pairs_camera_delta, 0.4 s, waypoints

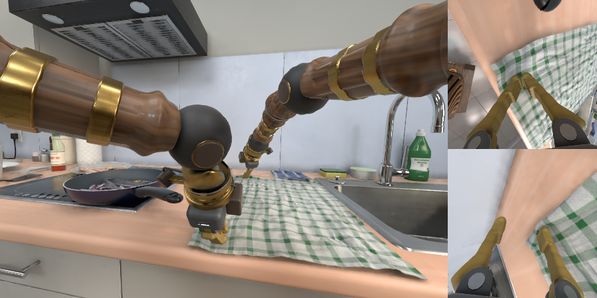R 93 85 799, -13 52 84, 9 85 -52, 60. L -9 152 327, 9 79 61, 17 -62 77, 2. Camera 1098, 1 -100 -9

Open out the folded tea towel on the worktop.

R: position x=+13 y=-1 z=+3 rotation rx=+0.5 ry=+0.1 rz=+0.0 grip=+1 | L: position x=+0 y=+3 z=+0 rotation rx=-0.3 ry=+0.0 rz=+0.1 grip=+5
